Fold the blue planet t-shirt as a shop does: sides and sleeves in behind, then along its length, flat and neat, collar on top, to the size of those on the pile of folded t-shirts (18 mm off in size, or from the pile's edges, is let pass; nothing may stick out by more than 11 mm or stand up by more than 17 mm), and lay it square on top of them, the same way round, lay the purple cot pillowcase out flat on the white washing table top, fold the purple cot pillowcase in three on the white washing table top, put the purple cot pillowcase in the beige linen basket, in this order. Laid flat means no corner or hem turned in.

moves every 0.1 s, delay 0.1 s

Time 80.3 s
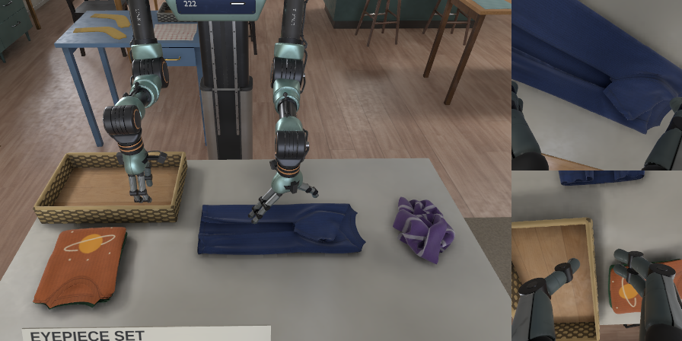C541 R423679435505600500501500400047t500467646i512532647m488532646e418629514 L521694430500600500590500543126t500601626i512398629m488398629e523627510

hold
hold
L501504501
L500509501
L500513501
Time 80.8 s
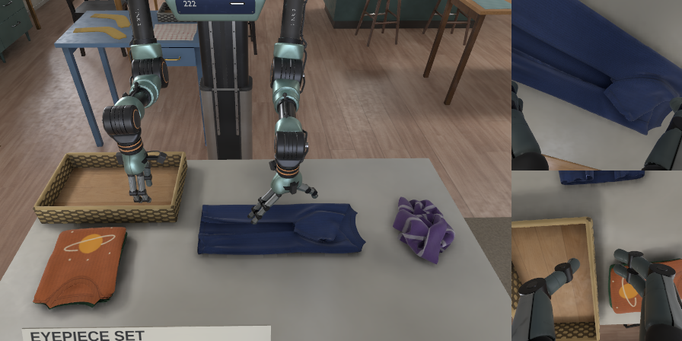C541 R423679435505600500501500400047t500467646i512532647m488532646e418629514 L521695430500600500590500543126t500601626i512398629m488398629e523627510

L501516500
L501518500
L502519500
L502519501
L501520501
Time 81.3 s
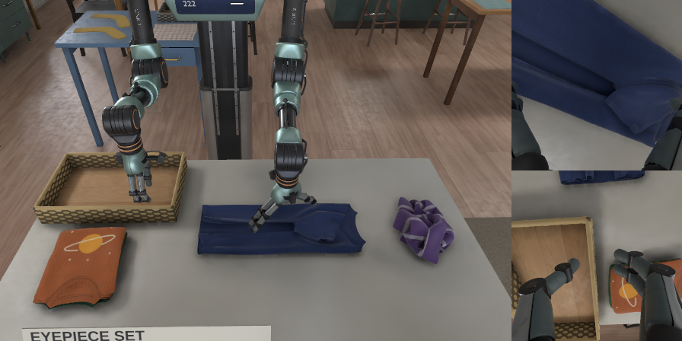C541 R423679435505600500501500400047t500467646i512532647m488532646e418629514 L521704430500600500590500543126t500601626i512398629m488398629e524626507

L501519501
L501517500
L501514501
L500511501
L500506501
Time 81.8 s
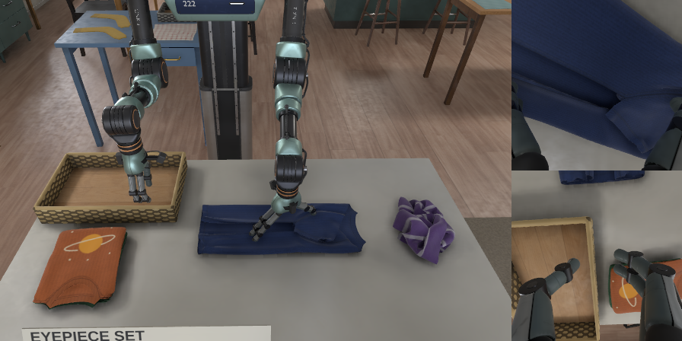C541 R423679435505600500501500400047t500467646i512532647m488532646e418629514 L521714430500600500590500543126t500601626i512398629m488398629e525625503

hold
hold
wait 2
L500501501
L500502501
L500501501
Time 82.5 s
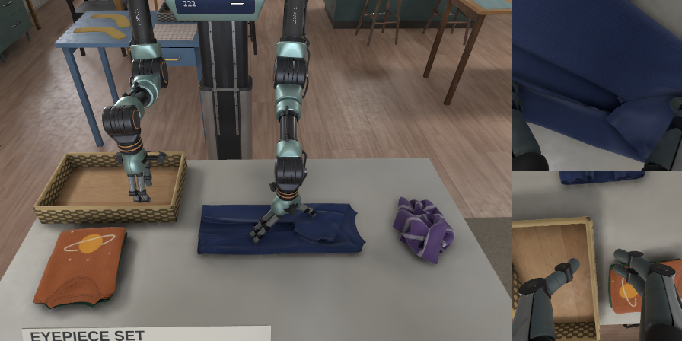C541 R423679435505600500501500400047t500467646i512532647m488532646e418629514 L521715430500600500590500543126t500601626i512398629m488398629e525624502

hold
hold
L500500501
L500502501
hold
hold
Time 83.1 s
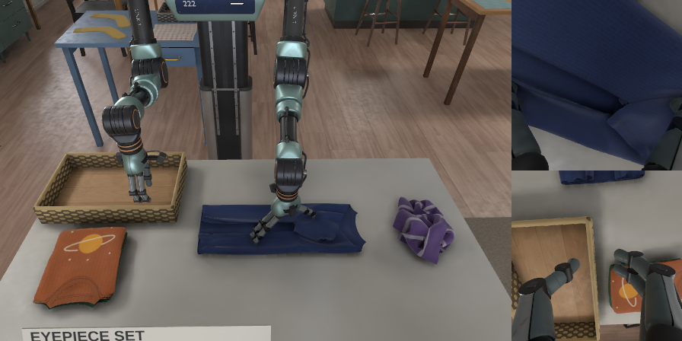C541 R423679435505600500501500400047t500467646i512532647m488532646e418629514 L521716429500600500590500543126t500601626i512397628m488398629e525623502

Lt500501499
hold
Lt500502499
L500501502
L500502502i500501500
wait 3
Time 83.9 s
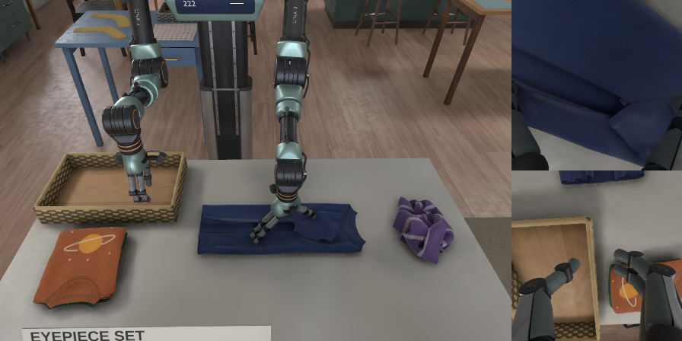C541 R423679435505600500501500400047t500467646i512532647m488532646e418629514 L521717429500600500590500543126t500603625i512398629m488397628e525623501

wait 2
L501501502t500499500i500498498
hold
L501501502500496500500
L500501503500492500500i500498498
L500501503500490499500m500501501
L500501503500490499500i500497498
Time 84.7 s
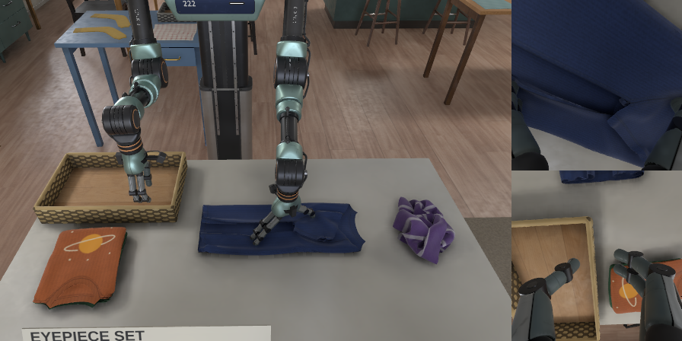C541 R423679435505600500501500400047t500467646i512532647m488532646e418629514 L521717430499600500588501548126t500602626i512399629m488397628e525623501

L500501503500490500500
L500501503501489500500t500501500i500498498
L500500503501489500500m500502501
L500500503500489500500
L500501504500489500500i500500499
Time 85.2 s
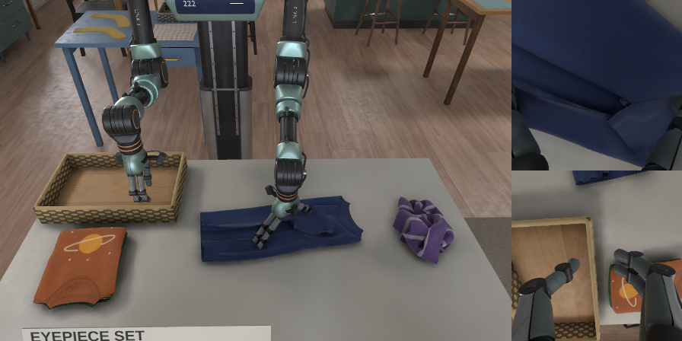C541 R423679435505600500501500400047t500467646i512532647m488532646e418629514 L521717430500600500579500562126t500603625i512397628m488397628e525624502

L501501504500490500500i500499499
L501501503
L501501502
Lt500499501i500498498m500499499
Lt500498501
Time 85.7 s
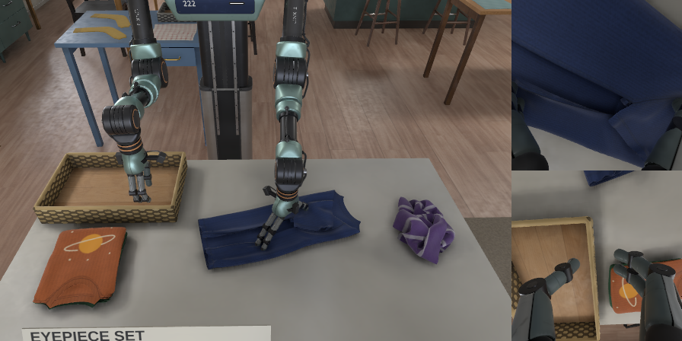C541 R423679435505600500501500400047t500467646i512532647m488532646e418629514 L521717431499600499571501570126t500603625i512398629m488399630e525624503

L500501502501498500500m500498499
L500501502501496500500
L500501502500494499500m500499499
L500500502500493499500
L500501503500492500500i500498498
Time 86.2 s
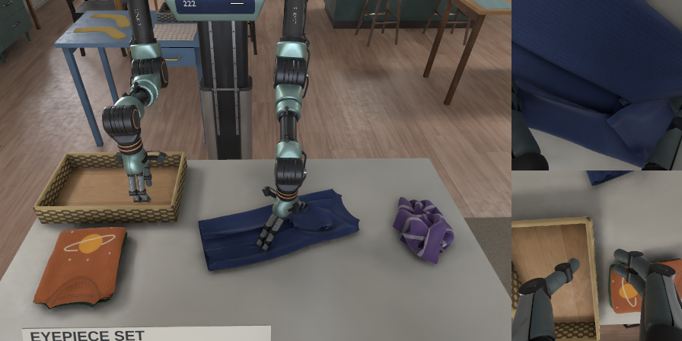C541 R423679435505600500501500400047t500467646i512532647m488532646e418629514 L521717431500600500567500574126t500602625i512398629m488397628e525624503

L500501503500491500500
L501501504500490500500
L500501505501490500500
L501501505501489500500
L500501505500488500500i500497497
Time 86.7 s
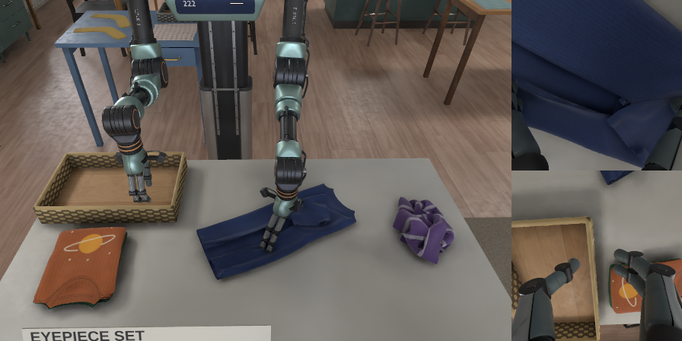C541 R422679435505600500501500400047t500467646i512532647m488532646e418629514 L521717432500600500555500583126t500602626i512398629m488398629e525625504

L500501506500488500500
L500501507500488500500
L500501507500487500500
L500501507501486500500
L500501508501487500500
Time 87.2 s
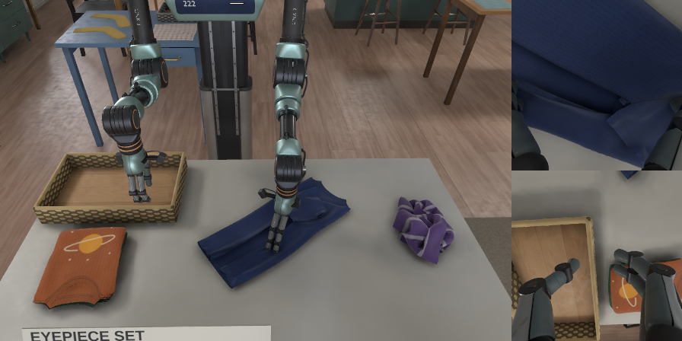C541 R423679435505600500501500400047t500467646i512532647m488532646e418629514 L521717434500600500537501593126t500602626i512398629m488398629e525626507

L500501508500487500500t500501500
L500501509500486500500
L500501509500486500500
L500501510501486500500
L501501510501486500500t500499501
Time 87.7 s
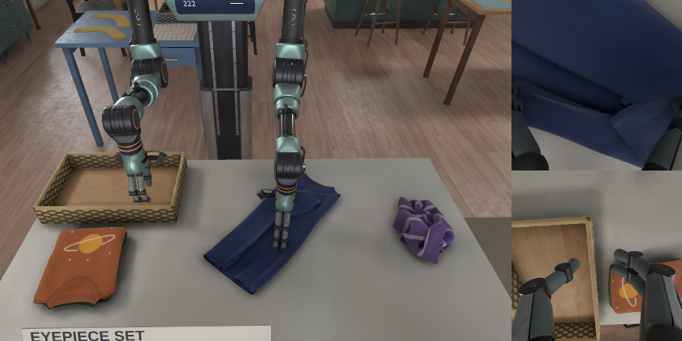C541 R423679435505600500501500400047t500467646i512532647m488532646e418629514 L521717437500600499516501599126t500603625i512398629m488398629e525628511

L501501510500486500500t500498501
L501501511500486500500m500499499
L500501511501487500500
L500501510501487500500
L500501510500487500500
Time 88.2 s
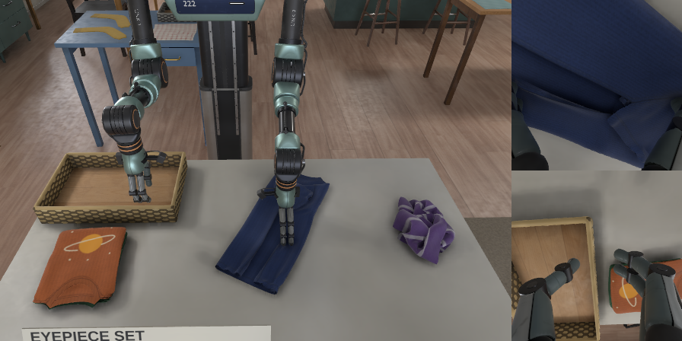C541 R423679435505600500501500400047t500467646i512532647m488532646e418629514 L521717441499600500495500600126t500602625i512398629m488398628e525630516

L500501511500487500500
L500501511501488500500i500496497
L500501511501489500500
L500501510500489500500
L500501510500489500500i500502501
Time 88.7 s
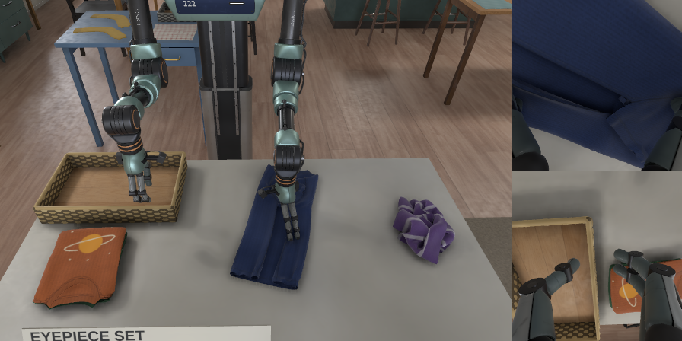C541 R423679435505600500501500400047t500467646i512532647m488532646e418629514 L521717445499600500473500596126t500602626i512394626m488397628e524631520

L500500509500490500500i500504503
L500500509500491500500
L500501508500491499500
L500501508500492499500
L500501507500493500500
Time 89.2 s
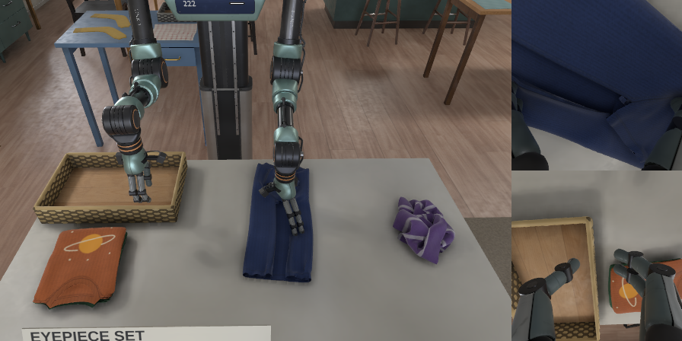C541 R423679435505600500501500400047t500467646i512532647m488532646e418629514 L521717449500600500459500591126t500602626i512398628m488398628e524632524

L500501506
hold
hold
hold
L501501504501498500500t500501500
L501501506
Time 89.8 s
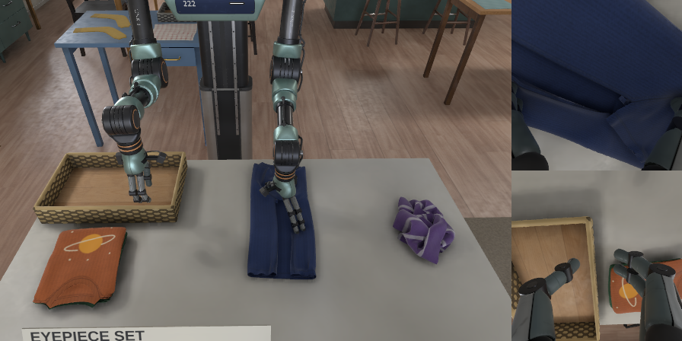C541 R423679435505600500501500400047t500467646i512532647m488532646e418629514 L521717450500600500454500589126t500602626i512398628m488398628e524633526

L500501508500497500500
L500501509500497500500
L500501511500496500500t500499500
L500501511501496500500
L500501511501496500500
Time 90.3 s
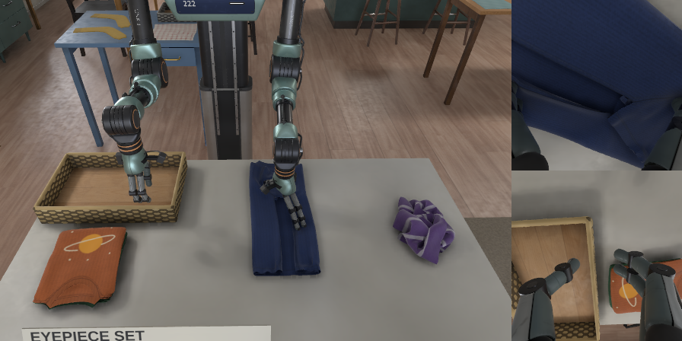C541 R423679435505600500501500400047t500467646i512532647m488532646e418629514 L521717453500600499449500586126t500603625i512398628m488398628e523633529

L500501511500497500500
L500501512500498500500
L500501513
L500501513
L500501513
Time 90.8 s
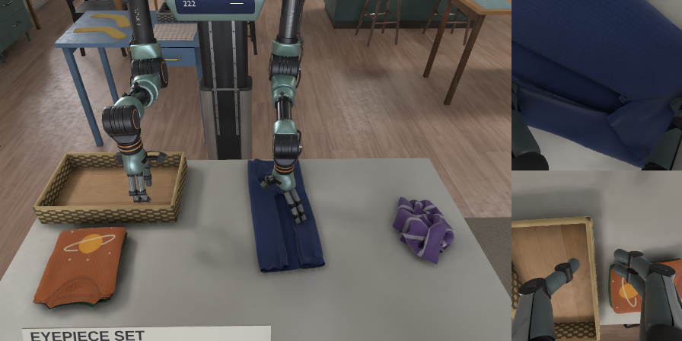C541 R423679435505600500501500400047t500467646i512532647m488532646e418629514 L521717458500600500446500584126t500602626i512398628m488398628e523634534

L500501513500501500500
L500501512
L500501512
L500501511501501500500
L500501510
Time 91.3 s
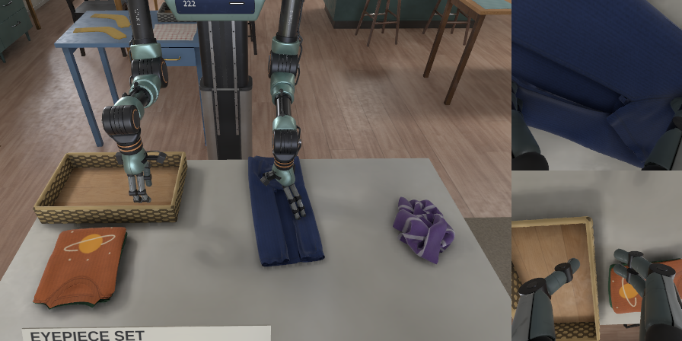C541 R423679435505600500501500400047t500467646i512532647m488532646e418629514 L521717463500600500447500585126t500602626i512398628m488398628e523634539

L499501509
L499501509t500501500
L500501508500501500500
L500501506
hold
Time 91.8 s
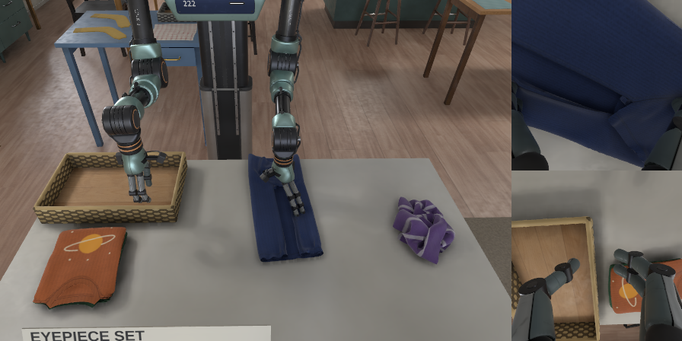C541 R423679435505600500501500400047t500467646i512532647m488532646e418629514 L521717467500600500449500586126t500603625i512398628m488398628e522634543

Li500501501
Lt500499501
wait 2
Lt500499501
L500500501
L500498501t500498500
L500495501
L500491501
L500488501
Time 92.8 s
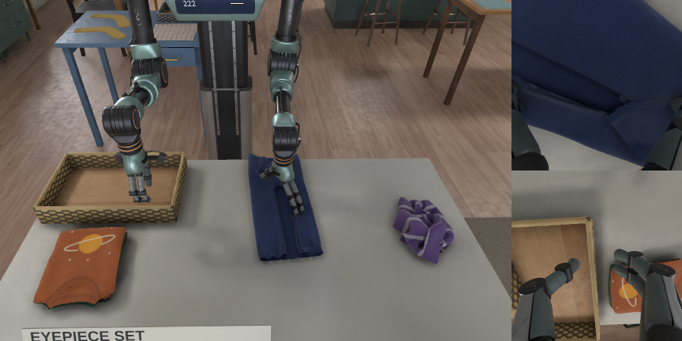C541 R423679435505600500501500400047t500467646i512532647m488532646e418629514 L521716467500600500449500586126t500601626i512398629m488398629e522634543

L500484500t500502500i500500499m500499500
L500482500t500502499
L500479499500502501500i500499499
L500475496500504502500
L500468487499508504500m500501500
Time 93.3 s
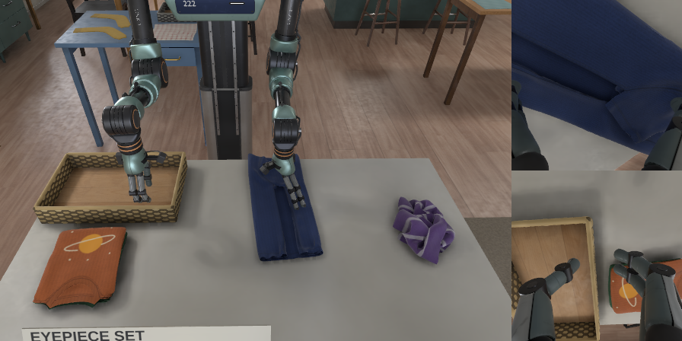C541 R423679435505600500501500400047t500467646i512532647m488532646e418629514 L521708467500600500449500586126t500602626i512401630m488396628e522634545

L498462478499512506500
L496461470499514507500
L495461465499514508500
L495469466499513507500
L495474468498513507500
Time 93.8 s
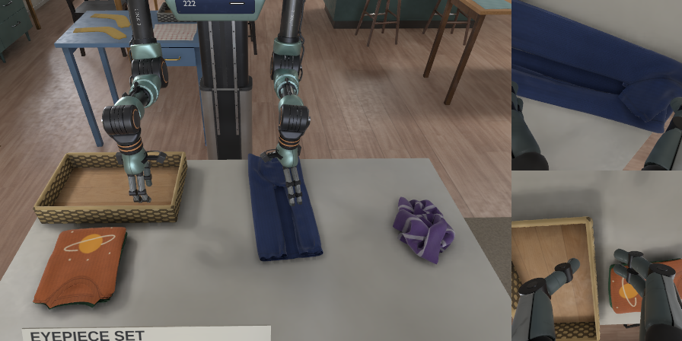C541 R423679435505600500501500400047t500467646i512532647m488532646e418629514 L519690455490599499467497595126t500601626i512398629m488398629e525634535

L494480472497513506500
L494484474496512506500
L493488477496510505500
L494491478496509504500
L494493481497508504500
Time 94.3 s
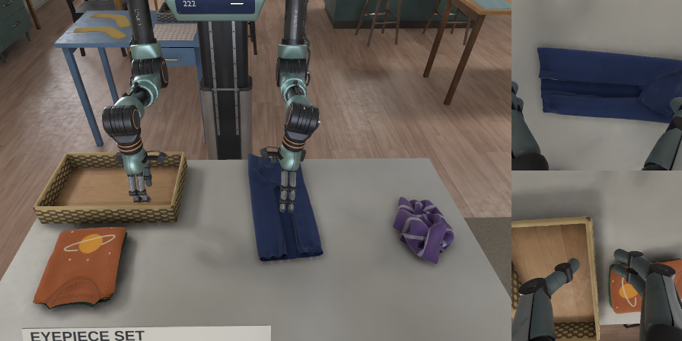C541 R423679435505600500501500400047t500467646i512532647m488532646e418629514 L516681440479598498489500599126t500601626i512398629m488398629e528632521

L495495484497507503500
L497497491498504502500
hold
hold
hold
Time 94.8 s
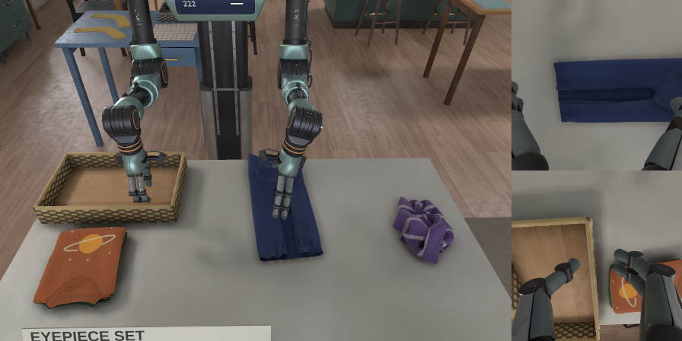C541 R423679434505600500501500400047t500467646i512532647m488532646e418629514 L514679433474597497499503600126t500601626i512398629m488398629e529630514

hold
hold
Lt500497503i500503503m500504503
Lt500489510i500512509m500512509
Lt500480517i500522515m500522515
L500499501t500477517i500524515m500524515
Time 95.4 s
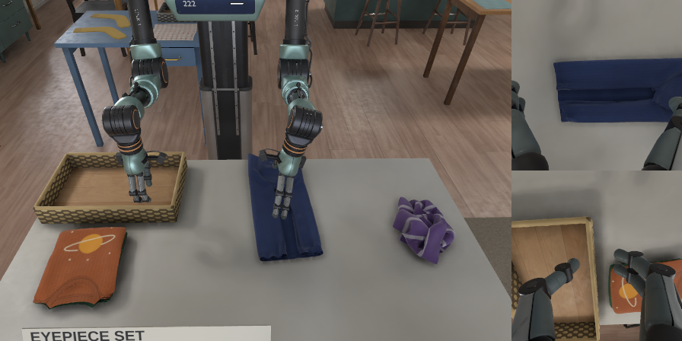C541 R423679435505600500501500400047t500467646i512532647m488532646e418629514 L514679433474597496498503600126t500599629i512401632m488402632e529630515

Li500518510
Lt500490505m500510505
hold
hold
B500501500
B502508502
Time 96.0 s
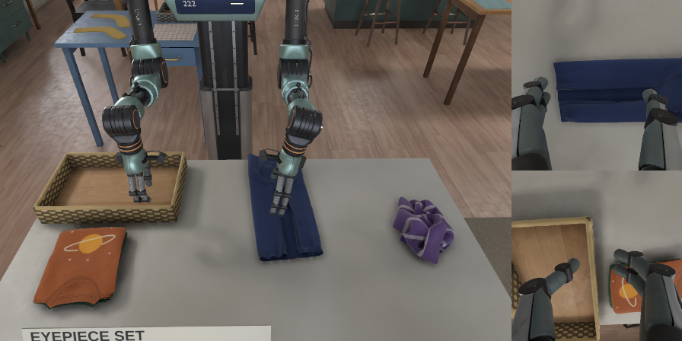C541 R423679435505600500501500400047t500467646i512532647m488532646e418629514 L514679433474597496498503600126t500575645i512425646m488425646e529630514

B505521505
B509536508
B511548510
B513557513
B514560514
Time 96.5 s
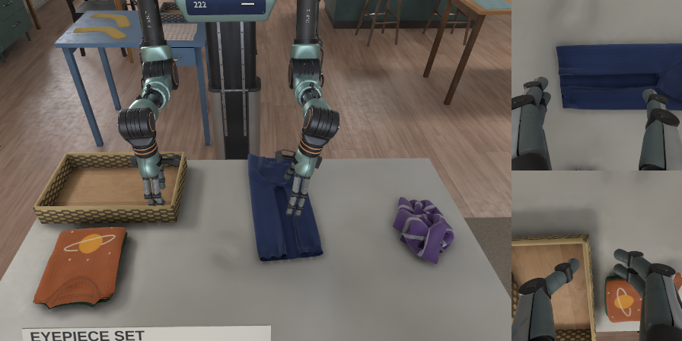C541 R437679431506600500503500400047t500467646i512532647m488532646e432629510 L528679431475597496496503600126t500575645i512426646m488425646e543630513

B514559513
B512552511
B509539509
B505524506
B502510503
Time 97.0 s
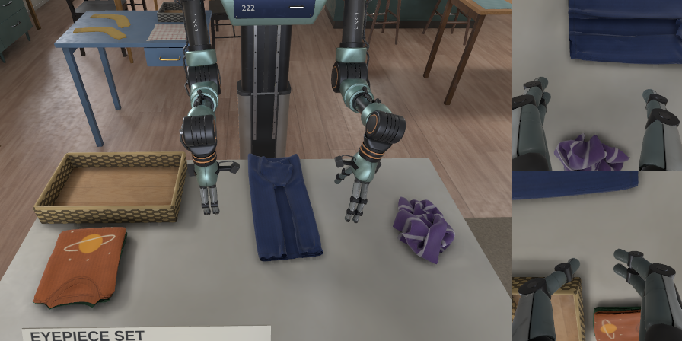C541 R472679423505600500507500400047t500467646i512532647m488532646e462629503 L564679427474596495492503600126t500575645i512426646m488425646e572630510

hold
hold
hold
hold
hold
